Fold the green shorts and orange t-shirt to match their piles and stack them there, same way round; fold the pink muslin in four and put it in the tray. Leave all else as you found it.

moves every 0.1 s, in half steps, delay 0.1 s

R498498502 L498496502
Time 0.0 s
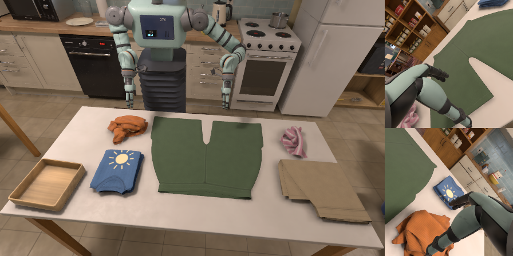C544 R429653458500600500498500400081t513490603i518589604m503590605e408655535 L548661467500600500502500600081t513510603i518411604m503410605e579628557

E510498
E533494
E566489
E598484
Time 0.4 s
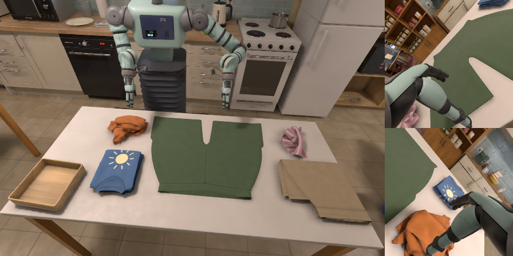C544 R429654458500600500498500400081t513490603i518589604m503590605e408655535 L548661467500600500502500600081t513510603i518411604m503410605e579628557

E620480
R498496502 E628479
E619480
E594484
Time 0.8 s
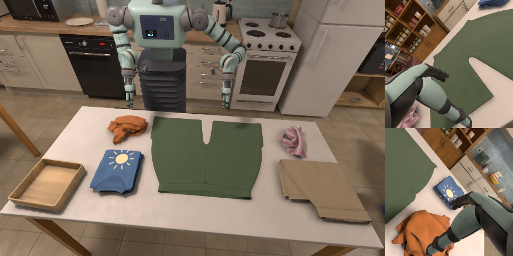C544 R429653457500600500498500400081t513490603i518589604m503590605e408654535 L548661467500600500502500600081t513510603i518411604m503410605e579628557

E559490
hold
hold
hold
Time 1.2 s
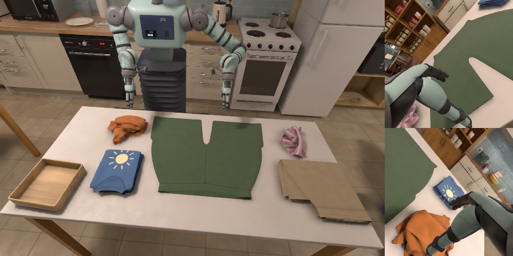C544 R429653457500600500498500400081t513490603i518589604m503590605e408654535 L548661467500600500502500600081t513510603i518411604m503410605e579628557

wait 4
R497496503 L499494502
Re511510494 Le505506497
Re518518489 L497496503e508512494
R499498502e519520487 Le508512494
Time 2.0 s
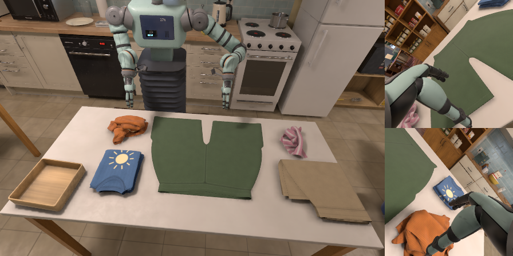C544 R429654458500600500498500400081t513490603i518589604m503590605e409657534 L548661467500600500502500600081t513510603i518411604m503410605e580629556

R500496500e513512490 L499496502
hold
L497496503
hold
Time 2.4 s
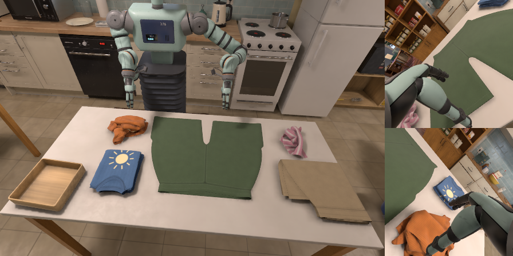C544 R430653457500600500498500400081t513490603i518589604m503590605e411658533 L548661466500600500502500600081t513510603i518411604m503410605e580630556

hold
hold
hold
Re481502491
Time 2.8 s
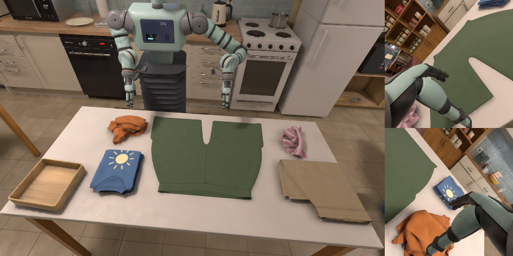C544 R429653457500600500498500400081t513490603i518589604m503590605e411658533 L548661467500600500502500600081t513510603i518411604m503410605e580630556

Re464502487
hold
Re487500494
hold
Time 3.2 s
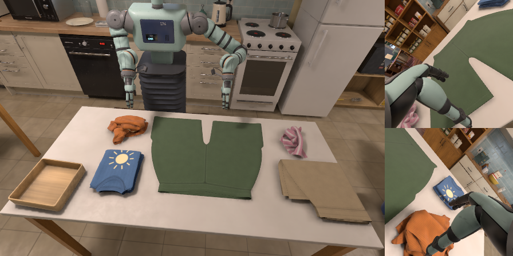C544 R429654457500600500498500400081t513490603i518589604m503590605e406658531 L548661467500600500502500600081t513510603i518411604m503410605e580630556

hold
hold
hold
B502502501
B507508506
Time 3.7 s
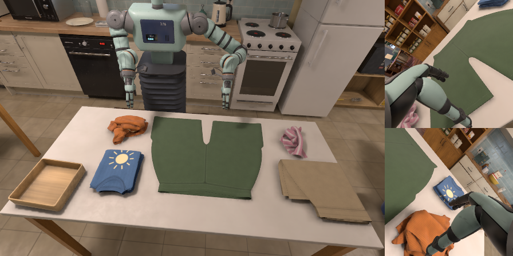C544 R430653457500600500498500400081t513490603i518589604m503590605e406658530 L548661467500600500502500600081t513510603i518411604m503410605e581630555

B514517513
B522527520
B529535526
B534541530
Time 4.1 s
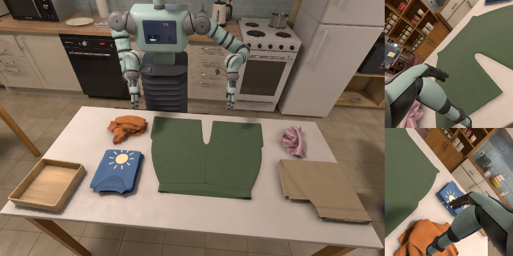C544 R443653450500600500503500400081t513490603i518589604m503590605e420658518 L561661464500600500497500600081t513510603i518411604m503410605e592630553

B537546533
B539549536
B539549536
B538547535
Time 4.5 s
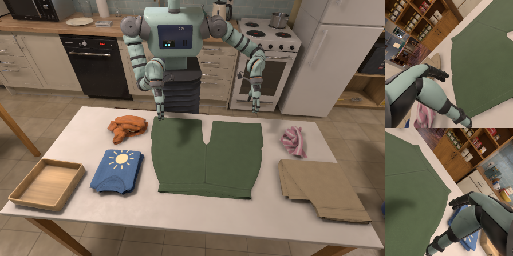C544 R477654431500600500513500401081t513490603i518589604m503590605e447658498 L593662458500600500487500599081t513510603i518411604m503410605e615630551

B535543532
B530537527
B524530522
B517521515
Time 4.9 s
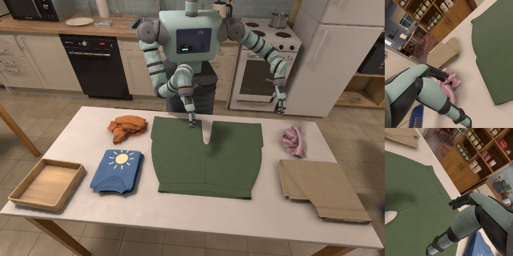C544 R509654420499600500522500403081t513490603i518589604m503590605e469658484 L622662457499600500478499598081t513510603i518411604m503410605e633630552

B510511508
hold
hold
B500500501
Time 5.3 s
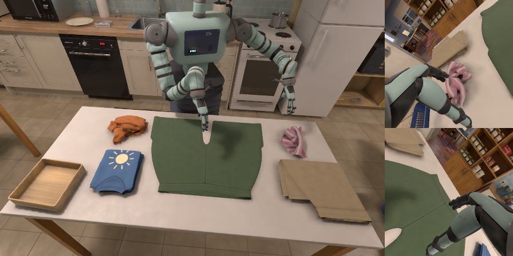C544 R516654417500600500524500403081t513490603i518589604m503590605e473659482 L628661457500600500476500597081t513510603i518411604m503410605e636630552

B501502502
B502503502
B503503502
B504504503
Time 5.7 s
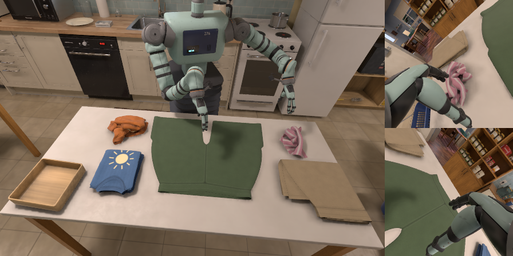C544 R517654417500600500525500403081t513490603i518589604m503590605e475658481 L629662458500600500475500597081t513510603i518411604m503410605e637630552

B504505503
B504505504
B505505504
B506506505
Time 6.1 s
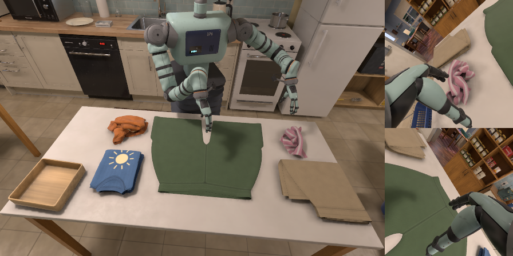C544 R521653416500600500526500403081t513490603i518589604m503590605e478658479 L632661458500600500474500597081t513510603i518411604m503410605e639630552

B506507505
B506507505
B506507505
B506508506
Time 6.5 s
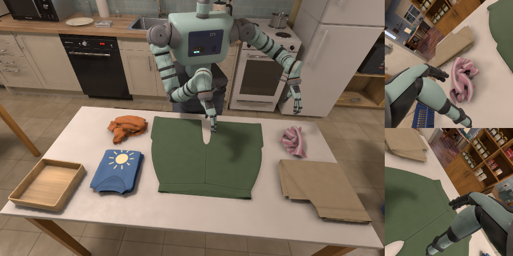C544 R527654414500600500527500404081t513490603i518589604m503590605e483658477 L637662457500600500473500596081t513510603i518411604m503410605e643630552

B507508506
B507508506
B507508506
B507508506
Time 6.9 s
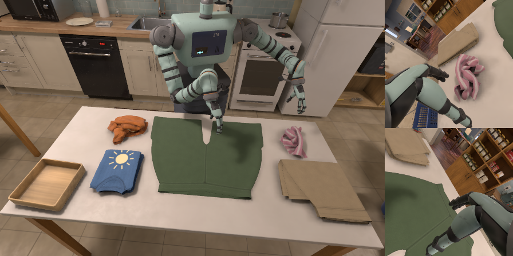C544 R533654413500600500529500404081t513490603i518589604m503590605e488658474 L643661458500600500471500596081t513510603i518411604m503410605e646630553

B507508506
B507508506
B506508506
B506508506
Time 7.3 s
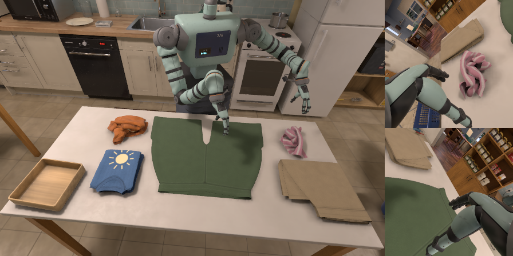C544 R539654411500600500531500405081t513490603i518589604m503590605e494658472 L648661458500600500469500595081t513510603i518411604m503410605e650630553

B506508506
B506507505
B506506505
B505506505
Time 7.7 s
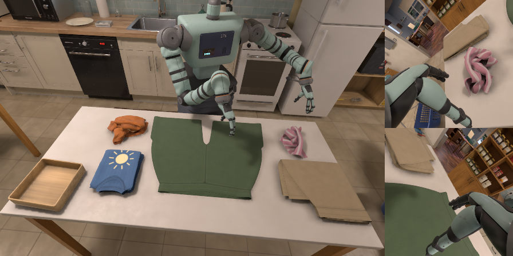C544 R545653410500600500533500405081t513490603i518589604m503590605e498658470 L654662459500600500468500595081t513510603i518411604m503410605e654630554

B505506504
B505505503
B504504503
B503504503
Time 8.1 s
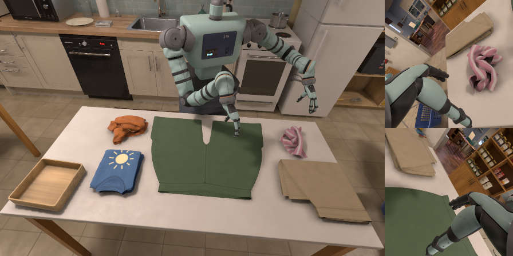C544 R550654409500600500534500406081t513490603i518589604m503590605e502658468 L657662459500600500466500594081t513510603i518411604m503410605e656630554

B503504503
hold
B501502501
hold
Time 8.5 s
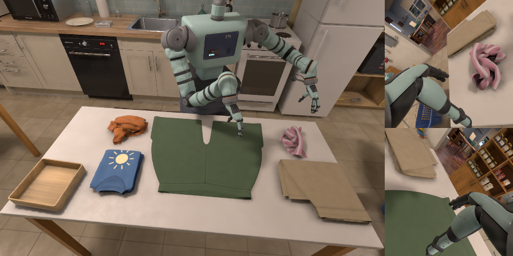C544 R552654408500600500534500406081t513490603i518589604m503590605e504658468 L659662460500600500466500594081t513510603i518411604m503410605e657630554

hold
hold
hold
hold
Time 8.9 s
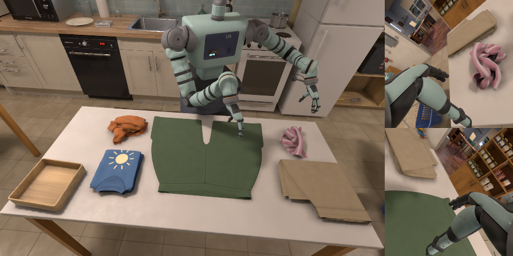C544 R552654408500600500534500406081t513490603i518589604m503590605e504658468 L660661460500600500466500594081t513510603i518411604m503410605e658630554

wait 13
E499500
E485502
E458505
E424510
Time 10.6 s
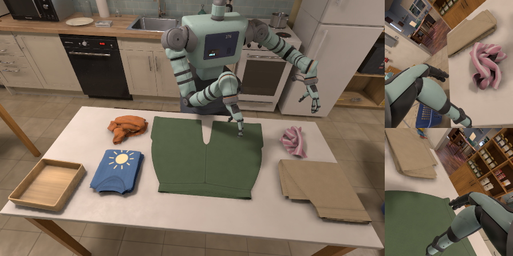C544 R552654408500600500534500406081t513490603i518589604m503590605e504658468 L660661460500600500466500594081t513510603i518411604m503410605e658630554

E394514
E374517
E367517
E375516
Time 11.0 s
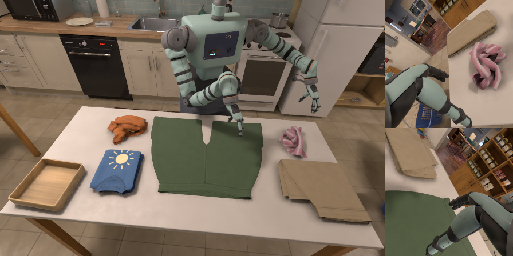C544 R552654408500600500534500406081t513490603i518589604m503590605e504658468 L660661460500600500466500594081t513510603i518411604m503410605e658630554

E397513
E431509
hold
hold
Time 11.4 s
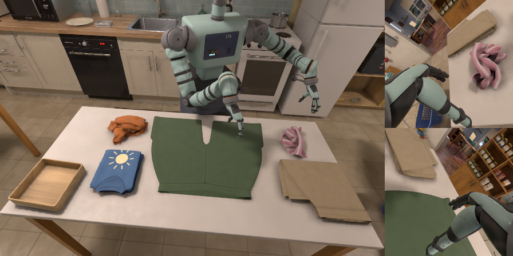C544 R552654408500600500534500406081t513490603i518589604m503590605e504658468 L660661460500600500466500594081t513510603i518411604m503410605e658630554

hold
hold
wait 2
Lm500501500
R498496498500498500500t500506501i500494501m500494500 L492496501500506500500t500494501i500506501m500506500
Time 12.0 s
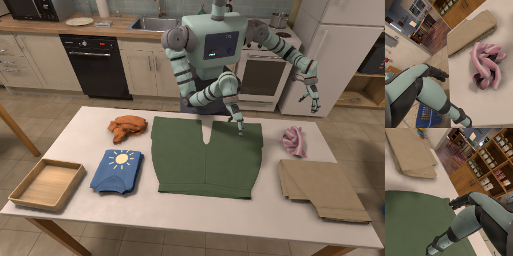C544 R552654408500600500534500406081t513490603i518589604m503590605e504658468 L660661460500600500466500594081t513510603i518411604m503410605e658630554

R499496494498494500500t500511501i500489501m500488500e484496482 L486494498500512500500t500489501i500511501m500512500
R497496490498490502500t500511501i500488501m500488500e474494472 L480492495500516500500t500489501i500512501m500512500
R498496488498488502500t500512500i500489500m500488500e472492468 L475492494500522500500t500488500i500511500m500512500
R500494486496486501500t500503500i500501500m500499500e472492468 L471492494500528500500t500497500i500499500m500501500
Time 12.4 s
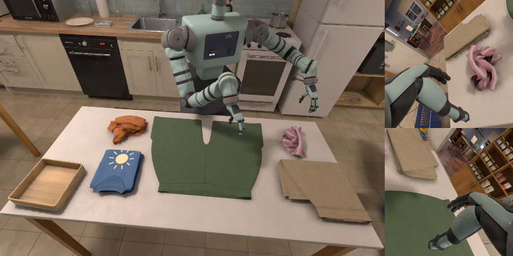C544 R552653406499600499540499408065t513500605i518577606m503578605e499657463 L657661459500600500475500597065t513500605i518423606m504422605e658629554

R500494484496484501500t500510500i500494500m500497500e472490466 L471490494500530500500t500490500i500506500m500503500
R500494484496482501500t500502500i500499500m500498500e470486466 L471490494498530500500t500498500i500501500m500502500
R499494482495482503500t500504500i500497500m500495500e468484465 L469492494498530500500t500496500i500503500m500505500
R498494484495482503500i500497500m500495500e470482466 L467492493500530500500i500503500m500505500
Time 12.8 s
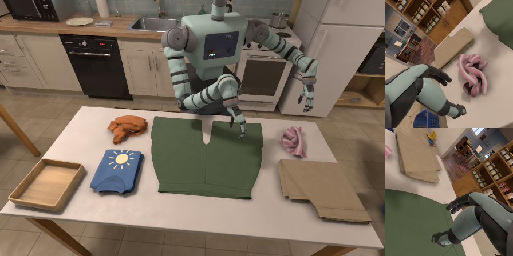C544 R553653402497600495551497414053t513507605i518573606m503574605e493654455 L651660457500600500498500600053t513493605i518427606m504426605e659628552

R500494484498484502500t501513499i500492500e472482468 L467490493500530500500t500487499i500508500
R500494482498484502500t500501500i500500499 L469490494500530500500t500499500i500500499
R499494482496484501500t500504500i500498500m500497500 L469492494500532500500t500496500i500502500m500502500
R498494484496484501500t499495500i500502500m500499500 L469490494500532502500t500505500i500498500m499500500
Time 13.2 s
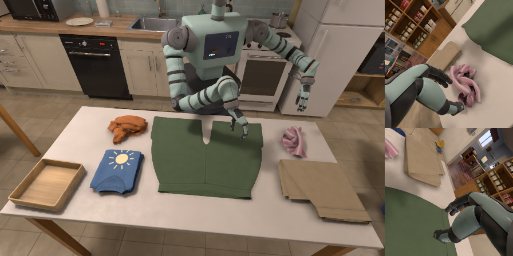C544 R553652398495600492561497421044t513513605i518569605m503570605e488651449 L644659455501600500521500598044t513487605i518431605m504430605e660628548

R500494484496482501500 L468490496500530502500m500499500
R500494484496482501500m500501500 L468492496500530500500m500499500
R498494484496484501500 L469490494500530500500
R499494482495484503500t500499500 L469490494500530500500
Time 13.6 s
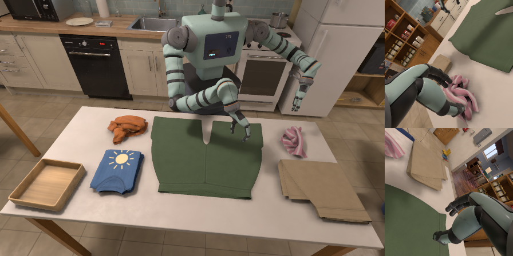C544 R554651394495599488571496430047t512510604i518570606m503569605e486648446 L637657454500600500543500590047t513490604i518430606m503430605e661627544

R500496484495484503500 L469490494500530500500
R500494484496484501500 L467492493500530500500e496508467
R498494484496482501500 L467492493500532500500
R498494484496482501500 L469492494500530500500
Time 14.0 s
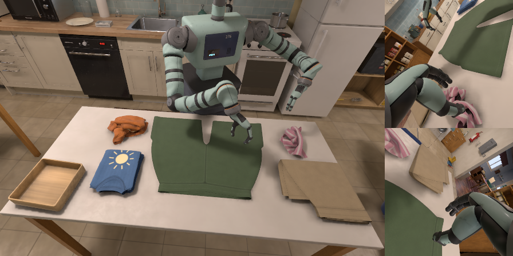C544 R554651390494599485579495440048t512509604i518570606m503569605e484645443 L631656452501600500563500578048t513491604i518430606m503430605e661628537

R499494482495484503500 L469490494500530500500
R500494484495484503500 L469490494500530502500
R500494484496484501500 L469490494500530502500
R500494484496484501500 L469490494500530500500
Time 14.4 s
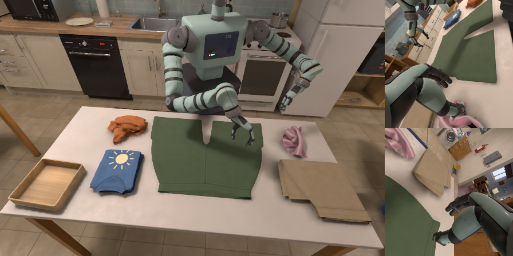C544 R555650386494598481587496451048t512509604i518570606m503569605e484642440 L624655450500600500579500561048t513491604i518430606m503430605e660627530

R498494484495484503500 L469492494500530500500
R498494484497482504500 L467492493500530500500
R500494484498482502500 L469490494500530500500
R500494484496484501500 L469490494500532500500
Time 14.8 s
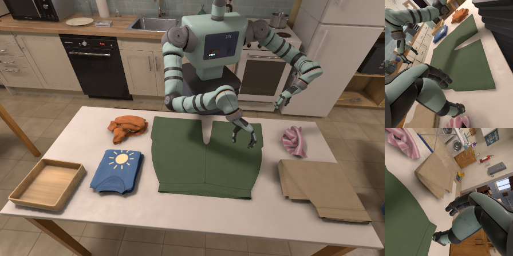C544 R555649381494597478593497463048t512509604i518570606m503569605e484639437 L617653449500600500591500541048t513491604i518430606m503430605e659627522

R500494484496484501500 L468492496500532500500
R498494484495484503500 L468492496500530500500e485504460
R498492484495484503500 L469490494500530500500
R500494484495484503500 L469492494500530500500
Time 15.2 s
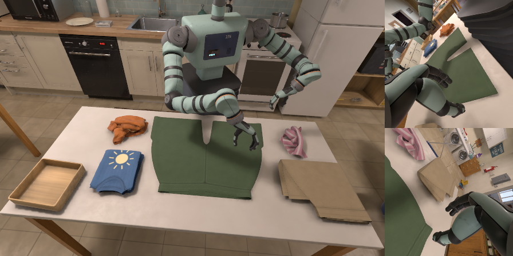C544 R556649377495596474597498474048t512509604i518570606m503569605e484636435 L611652447500600500598500518048t513491604i518430606m503430605e657627513

R500494484496484501500 L469492494500530500500
R500494486496484501500 L471492494500528500500
R500494488496486501500 L474492496500524500500
R499494490498490502500 L480492497500518500500
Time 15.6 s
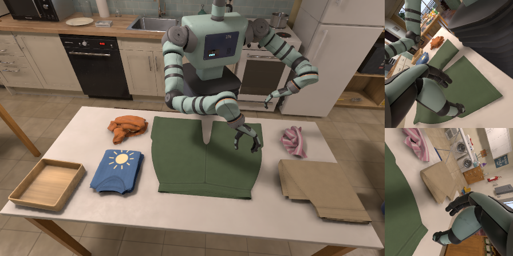C544 R556648373497596471599499487048t512509604i518570606m503569605e485633433 L605651445500600500600500496048t513491604i518430606m503430605e654625505

R499496494498492502500 L486494500500512500500
L492496501498506500500
R500496502
L498496502500500500500
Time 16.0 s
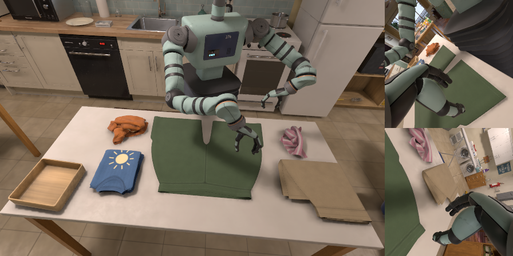C544 R556648372497595469600500491048t512509604i518570606m503569605e486632432 L602651445500600500599500488048t513491604i518430606m503430605e653625503

hold
hold
L500498502
R497494504 L499496504
hold
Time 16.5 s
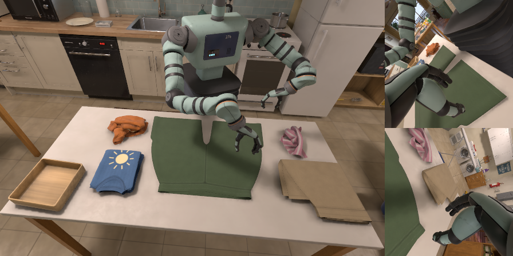C544 R556648372497595469600500491048t512509604i518570606m503569605e486632432 L602650445500600500599500488048t513491604i518430606m503430605e653624503

hold
hold
B497503501
B489510502
B482517504
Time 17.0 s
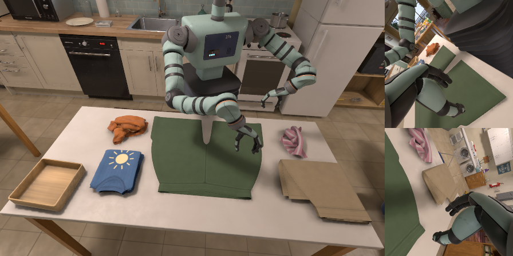C544 R556648372498595470600500491048t512509604i518570606m503569605e487632435 L602650445500600500599500488048t513491604i518430606m503430605e654624506

B481517504
B489510503
L498498500
hold
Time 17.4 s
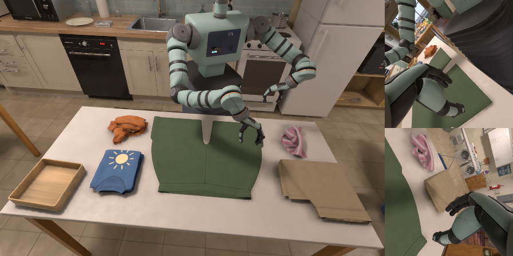C544 R563646384497595468600500492048t512509604i518570606m503569605e491632441 L608650458500600499599500489048t513491604i518430606m503430605e657624513

hold
hold
hold
hold
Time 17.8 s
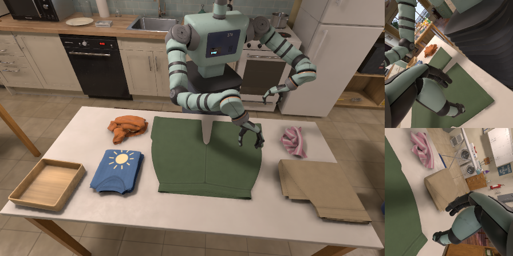C544 R561648380498595470600500492048t512509604i518570606m503569605e490632440 L606651453500600500599500489048t513491604i518430606m503430605e657624513

hold
hold
hold
hold
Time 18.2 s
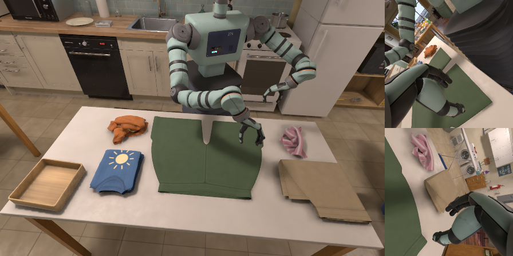C544 R562648381498595469600500492048t512509604i518570606m503569605e490632440 L607650455500600500599500489048t513491604i518430606m503430605e657624513

R498504502 L498504502e504498499
R499514506e489510490 L499514506e512498498
R499528504e484520483 L499528504e517508494
R498542500e486532484 L500540500e517520494
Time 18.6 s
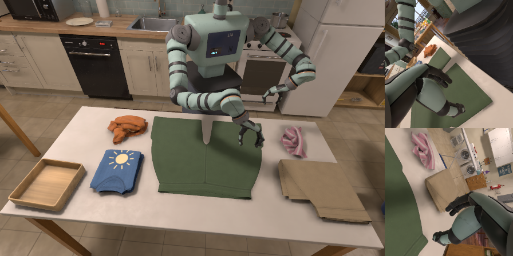C544 R562651381498595469600500492048t512509604i518570606m503569605e488635439 L607653455500600500599500489048t513491604i518430606m503430605e659625513

R498554498502500500500e486538486 L500550500502500500500e513528494
R498550500e488538486 L498548500e511532494
R498540502e490538486 L500540502e511532494
R499534504e490538486 L499536504e511532494
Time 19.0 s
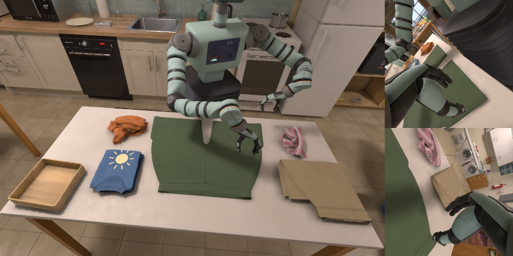C544 R562663381497595470600500492048t512509604i518570606m503569605e485644436 L607665454500600501599500489048t513491604i518430606m503430605e662632512

R499534504e492538485 L498534502e511532492
R498538502e490538484 L500538502e511536492
R498538502e491538482 L500538502e511536492
R498538502e491538482 L500538500e511536492
